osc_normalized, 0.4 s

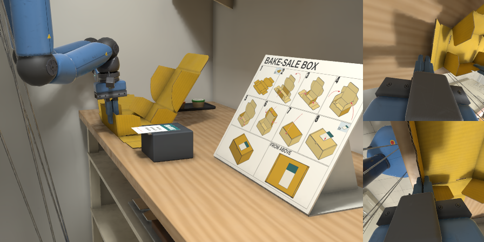R 332 -2 910, 6 0 -100, 100 -6 6, 7. L 421 326 928, 20 -42 -89, -16 -91 39, 6. Base. Camera -77 -1403 1196, 41 89 -20, 91 -42 -1

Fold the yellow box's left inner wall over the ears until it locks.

[0.000, -0.003, -0.002, 0.000, 0.000, 0.000, 0.99, 0.060, -0.160, 0.166, -0.244, 0.002, -0.065, 0.05, 0.000, 0.000, 0.000]
